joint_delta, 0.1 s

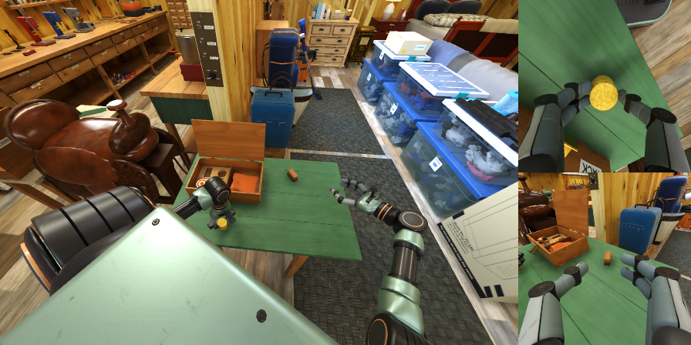R joints 24 -4 69 70 -71 9, 619 9 197, 33 91 -26, 94 -34 -1, 46, tips 0 -32 145, 12 30 146, -12 31 147. L joints -22 33 117 30 -98 3, 282 359 36, -10 3 -99, -98 19 11, 34, tips 0 26 145, 12 -25 146, -12 -26 146. Torso joints 749. Base. Camera 112 49 757, 53 36 -77, 57 -82 0

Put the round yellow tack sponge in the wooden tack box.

R500500500500500500501t500499500i500501500m500500500 L501513513514491512484t500493498i500504499m500508498 B500500500
